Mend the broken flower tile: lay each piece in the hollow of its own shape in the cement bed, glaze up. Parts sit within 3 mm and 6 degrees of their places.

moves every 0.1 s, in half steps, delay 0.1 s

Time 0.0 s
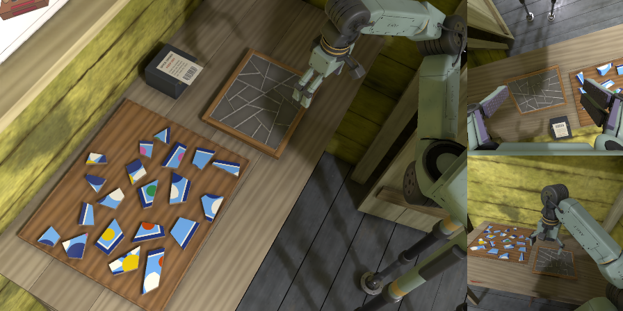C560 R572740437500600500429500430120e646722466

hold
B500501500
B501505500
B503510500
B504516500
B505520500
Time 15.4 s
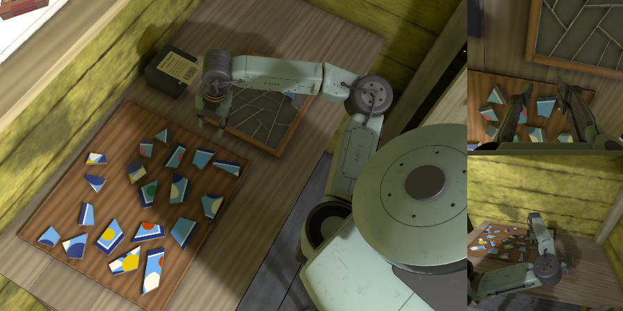C560 R505797438500600501595500469044e592738430

R414512435e419518519
R437516453499502502500
R462518472
R476518484499502502500
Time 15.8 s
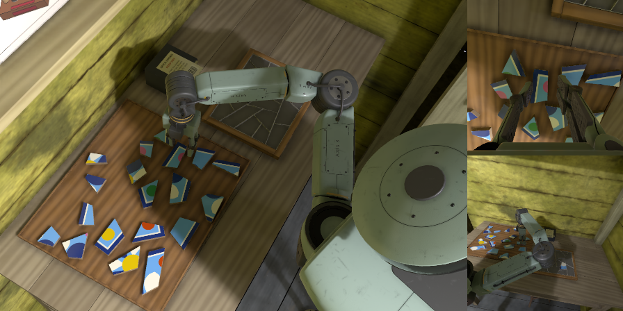C560 R488800426500600500594500467044e578741433

R491516494
R497512497
R500508500
R500506500
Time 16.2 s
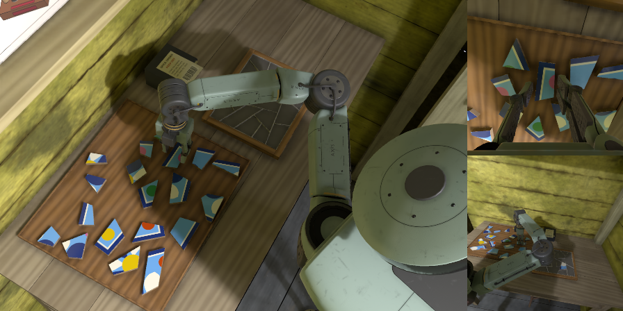C560 R486803424500600500594500466044e576742433

hold
hold
hold
R500508500
R502514501
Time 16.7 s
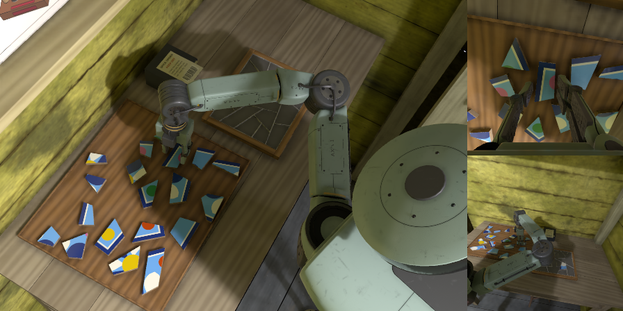C560 R486803424500600500594500466044e577742434

R502516501
R500512500
R500508500
R500506500
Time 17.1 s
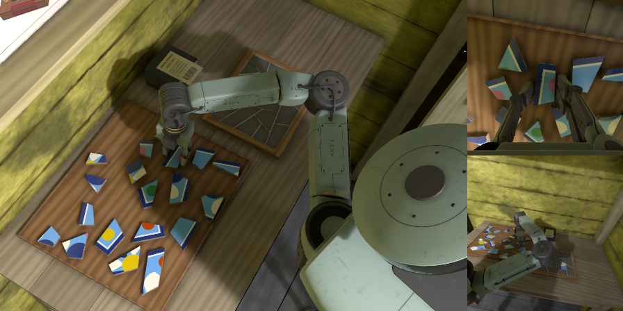C560 R487806424500600500594500466044e577743434

hold
hold
R500500500500500500487
hold
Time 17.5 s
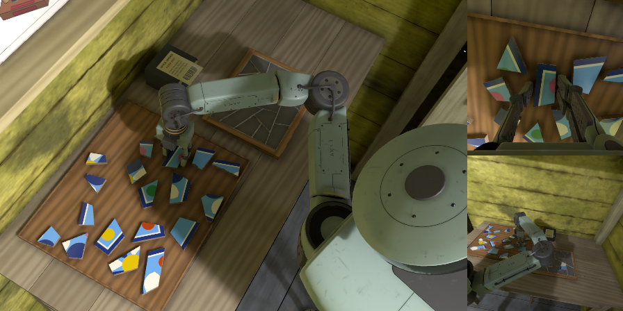C560 R487807425500600500594500466044e577744434

hold
hold
hold
hold
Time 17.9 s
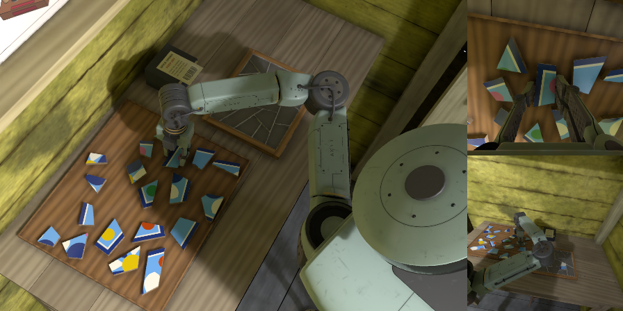C560 R487807425500600500594500466037e577744434

hold
hold
R498492499
R500484500
R504474501500494500500
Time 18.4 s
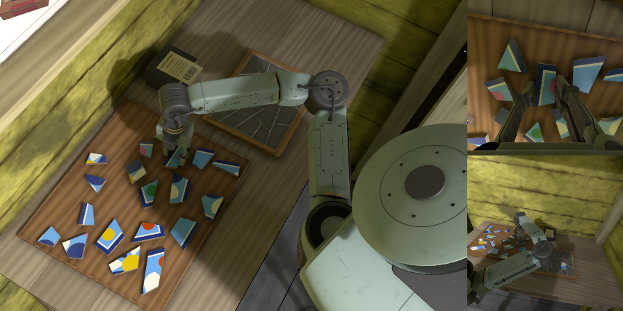C560 R487805424500600500594500466037e577743434

R511468504500486500500
R525466508500470500500
R539470509500452500500
R553478513498436499500
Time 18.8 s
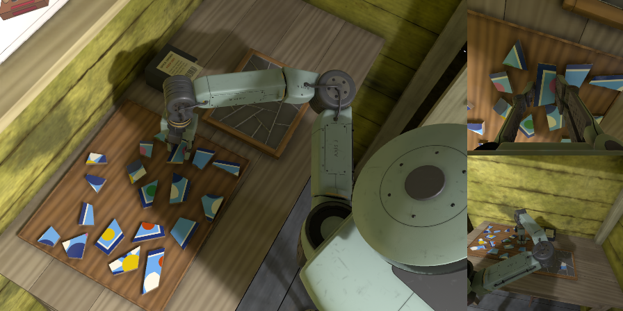C560 R492799426499600500599501488037e582741433

R560486518499424497500
R563492519501418498500
R564496517500420500500e559536498
R564500517500420500500
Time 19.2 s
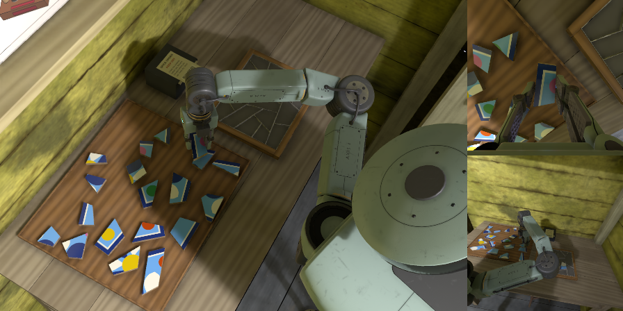C560 R505796430500600500590500544037e595747433

R564502517501420498500
R564500517501418498500e560498479
R564498517498418499500e559496476
R562498517498420499500e559502476
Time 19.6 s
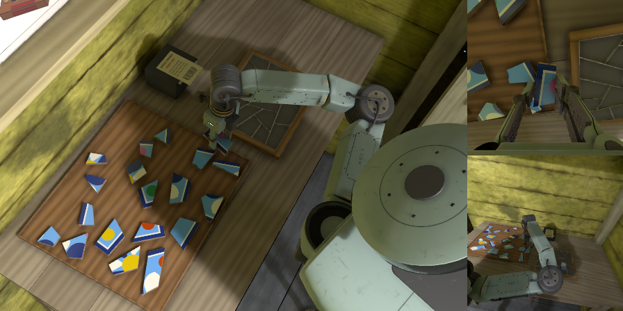C560 R519796433500600500549500587037e608750429

R564500517500418500500e559498472
R562500517500420500500e557504471
R564500517501418498500e554496468
R566500518501416498500e552500467
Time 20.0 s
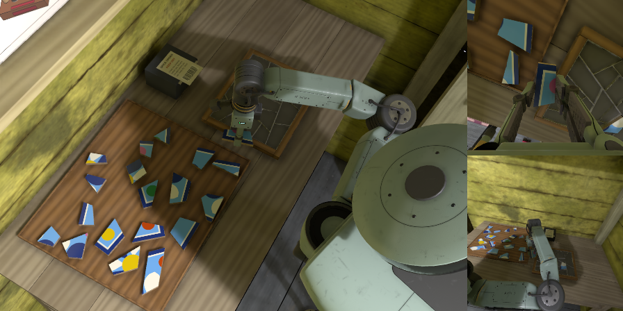C560 R532797437500600500491500600037e621750423

R564500517500416500500e554492462
R564500517500418500500e550498462
R564500517501418498500e547506465
R562502517499422497500e543498463
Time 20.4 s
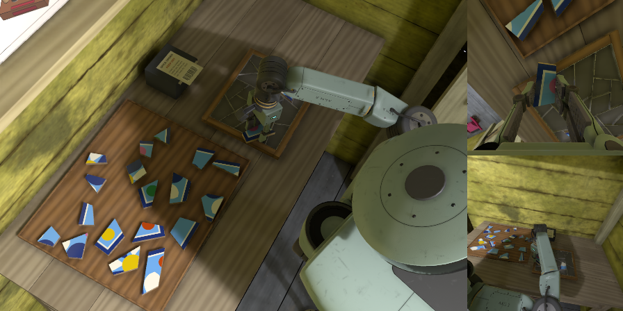C560 R546797441500600500436500577037e632751415

R556506516498428499500e539504466
R546508514500440500500e529514475
R533510509500458500500
R521512506501472498500
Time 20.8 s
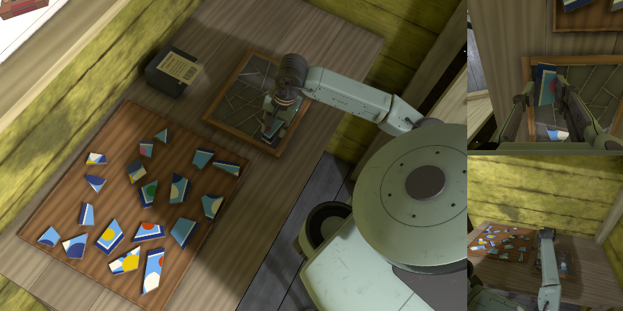C560 R556798444500600500410500543037e638753409

R512512503501484498500
R506512500500492500500
R502510501
R500508500
